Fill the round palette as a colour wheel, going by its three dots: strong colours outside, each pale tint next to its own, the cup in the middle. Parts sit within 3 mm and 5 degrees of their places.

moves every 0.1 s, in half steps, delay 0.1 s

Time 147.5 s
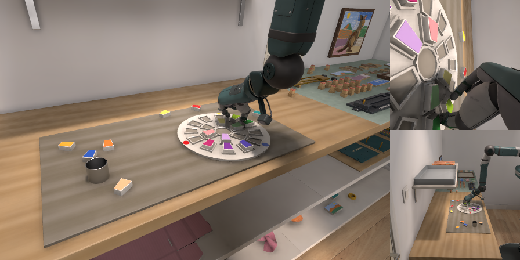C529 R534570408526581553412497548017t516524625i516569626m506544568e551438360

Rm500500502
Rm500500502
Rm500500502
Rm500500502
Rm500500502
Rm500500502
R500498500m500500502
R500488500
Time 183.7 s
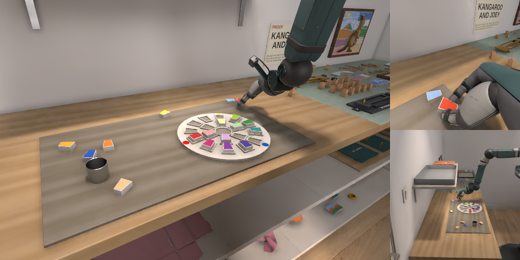C529 R544568436444576532546498589007t515531625i516561626m506544567e568447366

R431478427497480492500
R414482410497474492500
R405486399497470492500
R401492395498468490500
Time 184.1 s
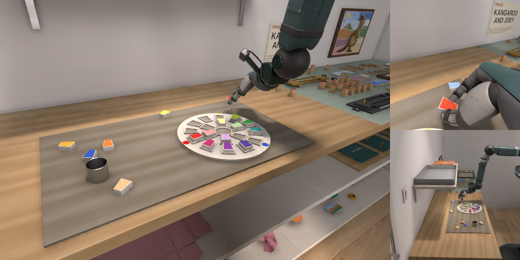C529 R532563422444579523534497594007t515531625i516561626m506544567e560438363

R401498395498466490500
R405504402497468492500
R416510411498470493500
R437518435500478494500
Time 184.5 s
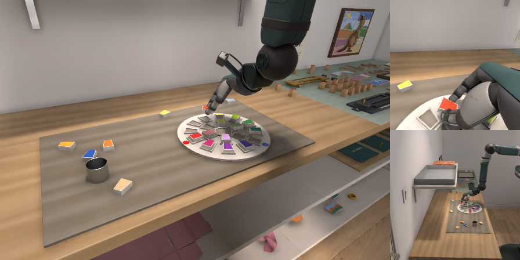C529 R513562400446584509511497599007t515531625i516561626m506544567e546434357

R460524457500486497500
R479518479
R491506492
hold
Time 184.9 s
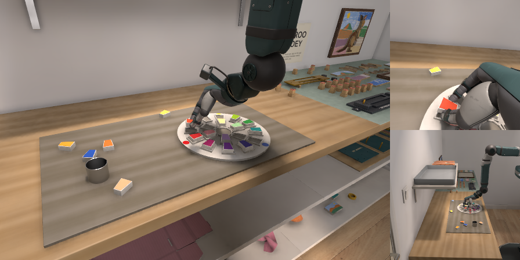C529 R504566391448585503500497600007t515531625i516561626m506544567e539436353

hold
R506506500499508510500
R510514501500514518500
R508518499501510514500
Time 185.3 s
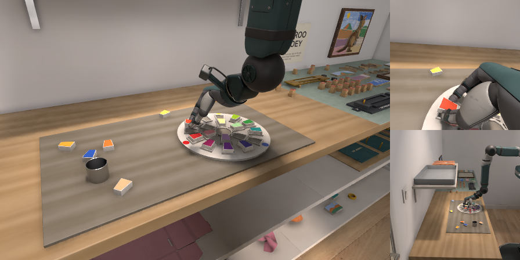C529 R504567390445584503502497600007t515531625i516561626m506544567e539437353

R503514500500504506500
R502510501
R502508501
R500506500
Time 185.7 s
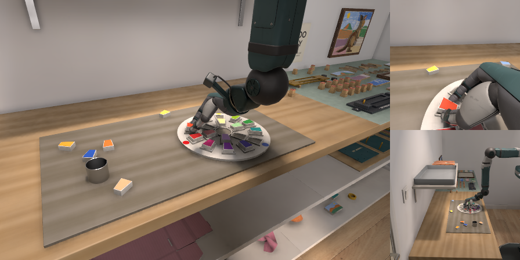C529 R504569390440580506507497600007t515531625i516561626m506544567e539442354

R497502500t501504499i500496499
Rt500501500i500499500
Rt500499500i500501500
Rt500497500i500503500
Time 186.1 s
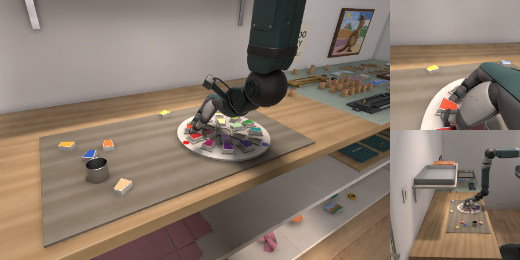C529 R504570390440580506507497600007t515530625i515562626m506544567e539443353

Rt500495500i500505500
Rt500493499i500508499m500500502
Rt500496500i500506500m500499504
Ri500503500m500498504
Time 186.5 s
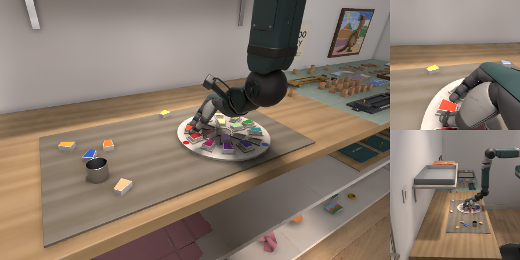C529 R504570390440580506507497600014t515526625i516567626m506544567e539443353

Rm500500505
Rm500500502
Rm500501502
Rm500501502
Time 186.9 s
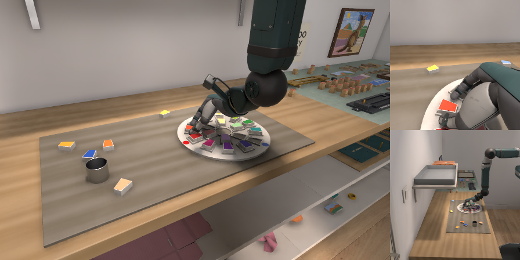C529 R504570390440580506507497600017t515524625i516570626m506543573e539443353

hold
R500498500
R500488500
R500476497501498498500
R492468488501492493500
R481466470500482484500
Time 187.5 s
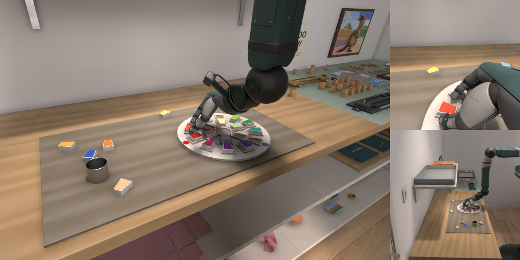C529 R504568390441580506506497600018t515524625i516570626m507544574e539440353

R460472442501464472500
R443480413503446460500
R430488391511430454500
R425492379515422455500
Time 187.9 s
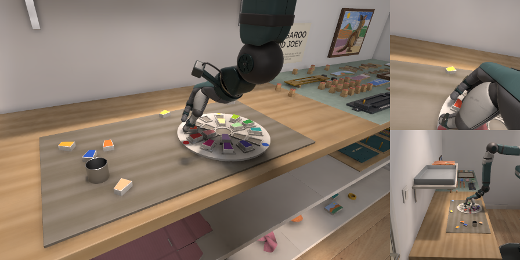C529 R498563379457590495482497598018t515524625i516570626m507544574e534430347

R421498371521416460500
R421504368526414464500
R427510373528416471500
R435516385527426478500
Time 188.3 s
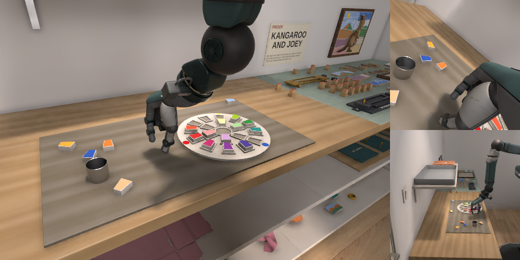C529 R484562354490599494430497571018t515524625i516570626m507544574e521424332

R454524412520446489500
R470528443514466493500
R484520470507482498500
hold
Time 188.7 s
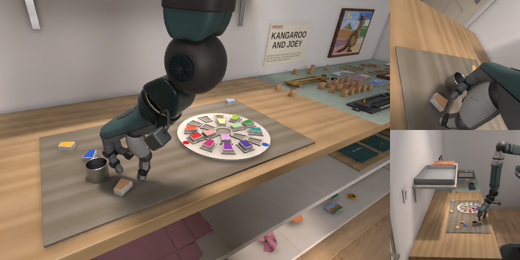C529 R475567337501600508407497536018t515524625i516570626m507544574e513427320

hold
hold
R490504502
R482510506
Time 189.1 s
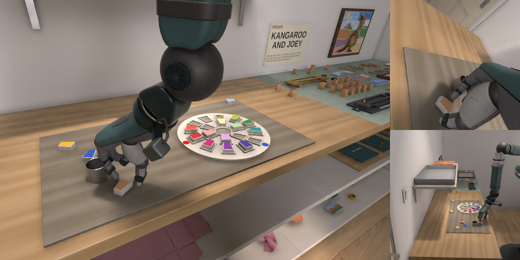C529 R474568336500600510406497534018t515524625i516570626m507544574e512428319

R485516505
R495518503t500506500i499494500
R500514500
R500510500t500506500i500493500
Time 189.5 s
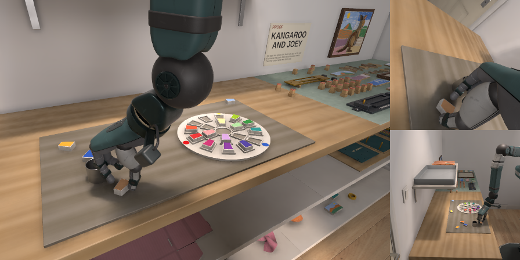C529 R471571336500600509406497534014t515526625i515567626m507544574e511431319

R500504500t500505500i501493500
Rt500505500i501493500
Rt500502499i500497499
R503500503t501506498i501494498m500500498
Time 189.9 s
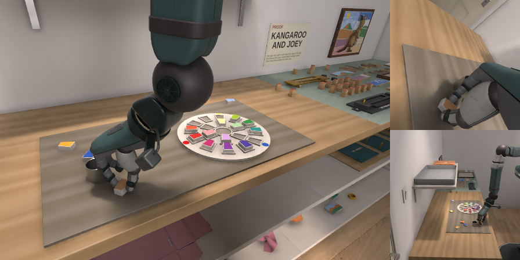C529 R471572336500600509406497534007t515530625i515562627m507544574e511433319

R512500516500504500500m500500497
R522500530500508500500t500508498i501493498
R528500538500510500500m500500497
R529500536501506498500t500507499m500500497
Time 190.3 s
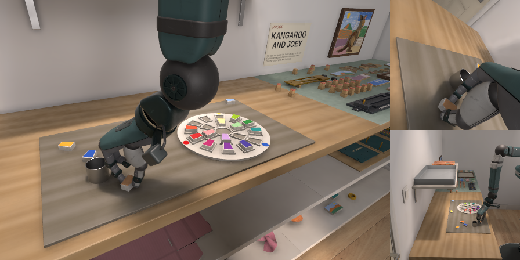C529 R474572340501600509407497537007t515531624i516561626m507544572e512433322

R520500520515484495500
R507502504535458490500m500500497
R504504493553438491500
R504506490563432494500
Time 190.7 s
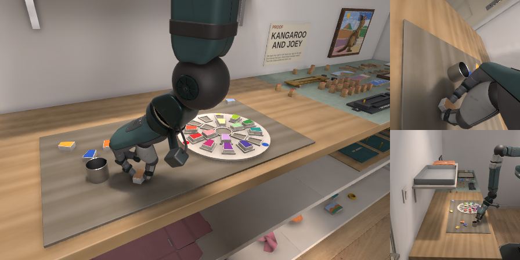C529 R477572344502597526402496520007t515531625i515561626m507544568e514433324

R505508488567438500500
R506508490561450506500t501505499i501495499m500500499
R505506494540472506500t500502500i500498500m500500499
R501500498t500499500i500501500m500500501
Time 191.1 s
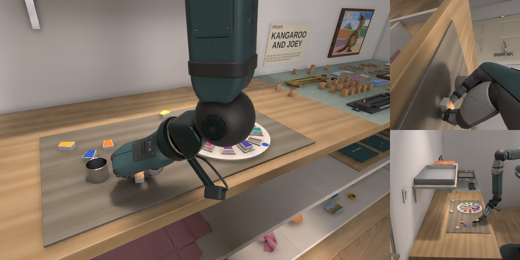C529 R478572343484576563403497478007t515531625i516561626m507544567e511441322

R500488500t500497500i500503500m500500501
R500478500t500501500i500500499
R500482500491506498500t500499500i500501500
R499488502481512497500t500492500i499509500m500500502
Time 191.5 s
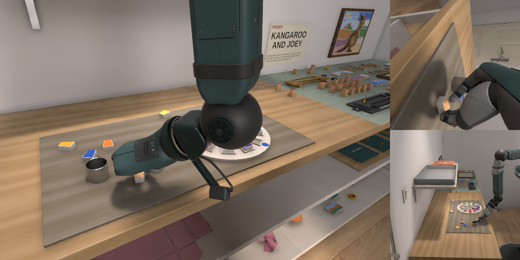C529 R478570343482574564403497476009t515529625i516563626m507544568e511441321

R499492504466524494500t500489499i499512500m500499503
R498492506451538495500m500499504
R499492507439556500500t500496499m500499503
R501492508434568506500m499500503
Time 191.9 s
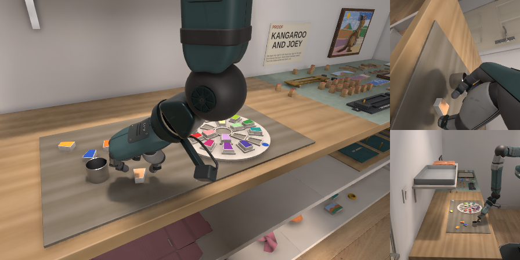C529 R478569343496590543400496499023t515520624i515574626m507543571e512434322

R502494510437576514500
R506496508442580521500
R510498506445582529500m500501501
R513500503452580537500
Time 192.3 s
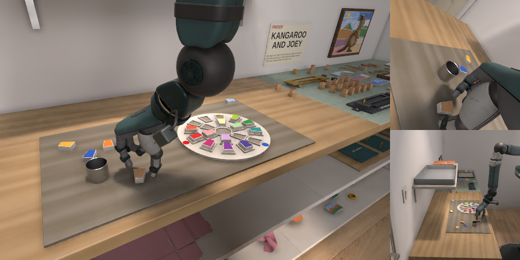C529 R479568343497600501415497553024t515520624i515575626m506543573e515429325

R516502500457578547500
R516504500460572555500
R514504499467560556500
R514506499475546553500
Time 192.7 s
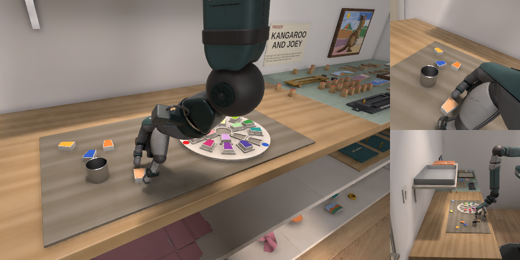C529 R480568343457589482456497590025t515519624i515575626m506544574e516434328

R511506499486530541500
R507504498492518527500
R503502500497508513500
hold
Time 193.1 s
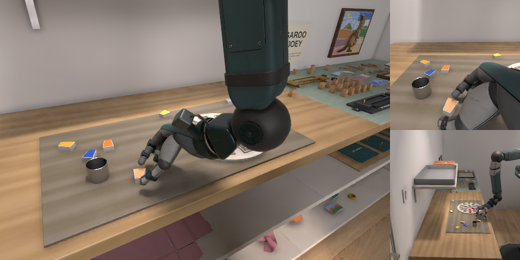C529 R481568342433572484475498597025t515519624i515575626m506544574e516445330

hold
hold
R491506511498504509500
R484512518497508516500
R488518514498506511500
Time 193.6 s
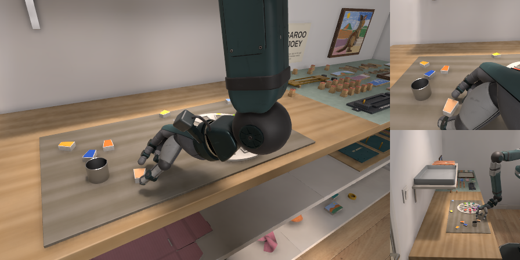C529 R480568343431571485477497597025t515519624i515575626m506544574e516447330

R495518506499502504500t500505500i500493499
R500514500
R502508501i500494500
R502504501t500503500i500496500
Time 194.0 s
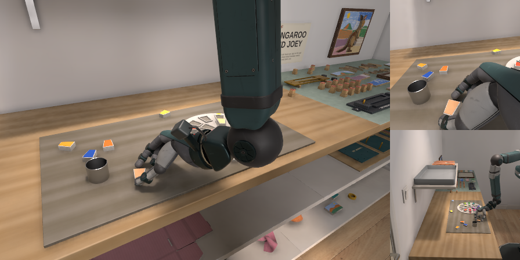C529 R478572345427567486479497598019t515523624i515570625m506544574e516452330

Rt500503500i500496500
Rt500503500i500495500
R500500500500500497500t500501500i500498500
R497500500503494487500t500504499i501495499m500500498
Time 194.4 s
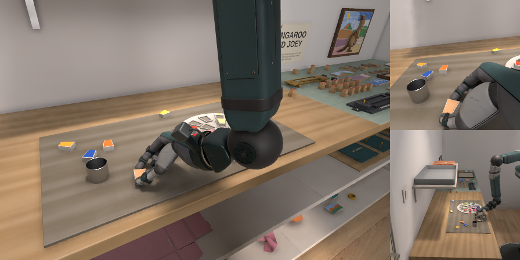C529 R478572345427567486479497598015t515525624i515567626m506544574e516453330

R494498500508486473500m500500497
R492494501515470455500t500506499i501494499m500500497
R490494499523456440500m500500497
R490494499530444438500m500500497
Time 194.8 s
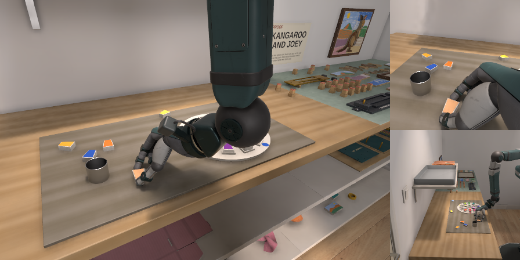C529 R478572345447583483464496593015t515525624i515566626m506544571e516445330

R489496498533438447500m500500497
R490496496537434455500
R491498495540432460500m500500498
R492500493542430467500
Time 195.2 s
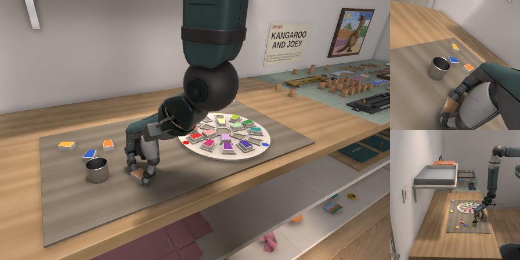C529 R478572345488599492426496567015t515525624i515566626m506544568e515435328

R497502492545430473500
R498504490548432481500
R499504489549436487500
R502504491539452492500
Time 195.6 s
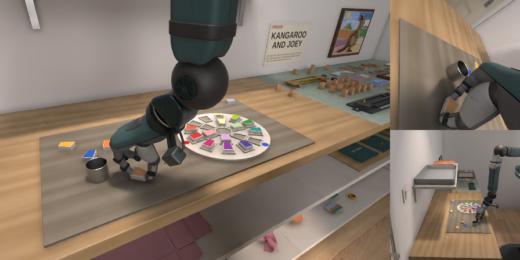C529 R477572345502597524403496522015t515525624i515566626m506544567e514433325

R502504494528468495500t500504499i500496499
R501504496514484499500t500501500i500498500
R501500498t500499500i500501500
R501488498t500497500i501503500
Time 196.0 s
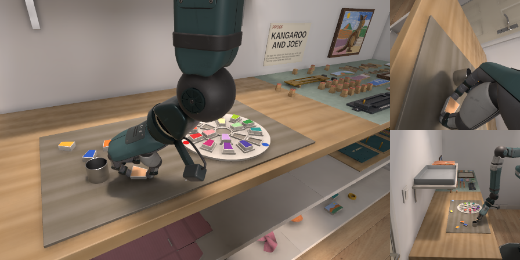C529 R477572344498591541400498501015t515525624i515567626m506544567e512435323

R503478500t500499500i501500500
R510478501499502502500t500498500i500502500
R517482502497504500500t500496500i500506500m500500503
R516490500m500501503
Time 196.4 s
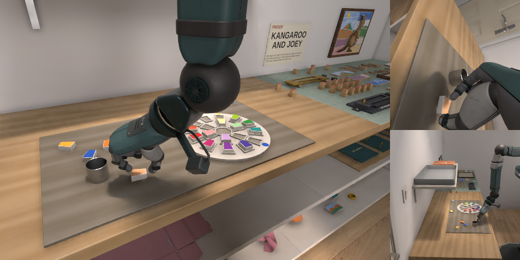C529 R479569344498591540400497503018t515523624i516569626m506544567e513432323

Rm500500506
hold
Rm500499504
R499500502503498500500
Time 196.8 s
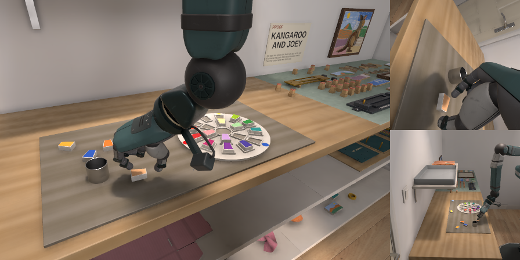C529 R480568344499592540400498504024t515520624i516575626m506544573e514430323

R496504502517484502500
R492508501533470502500
R490510499541466504500
R490512499543468505500
